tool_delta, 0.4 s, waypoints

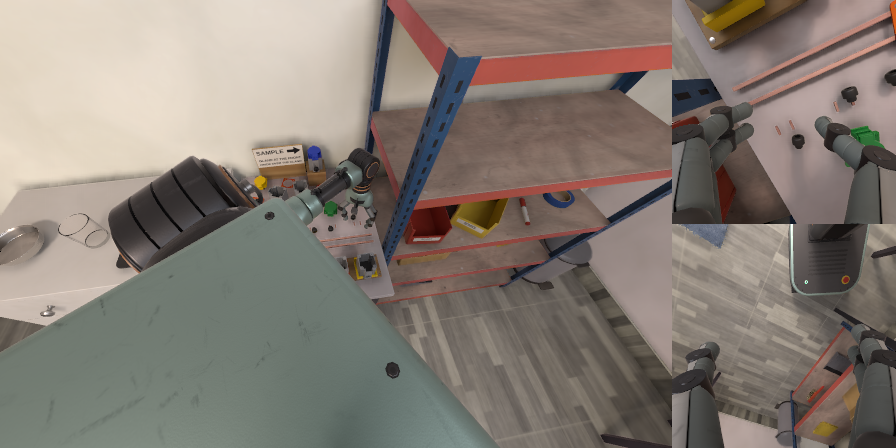R 261 696 -188, 1 100 0, -63 0 78, 126, tips 0 -75 146, 12 74 147, -12 74 147. L 72 720 478, -2 99 -14, -95 3 32, 61, tips 0 40 145, 12 -39 146, -12 -39 147. Base. Head 51 57. Camera 795, 0 84 54, 100 0 0

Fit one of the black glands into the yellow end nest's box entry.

R500500500 L452525520501503518501t500500500i500500500m500500500 E500500
